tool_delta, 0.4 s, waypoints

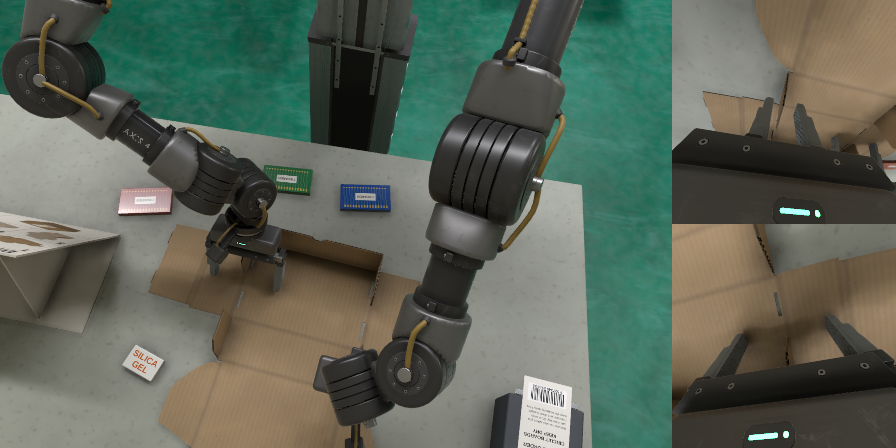R -136 926 330, -9 92 -37, -97 0 25, 110. L 56 855 137, 5 98 20, -97 -1 25, 30. Base. Camera 943, 3 90 43, 100 -3 0

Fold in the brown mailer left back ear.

R497501511502500500501 L503501530500500500470 B500500501
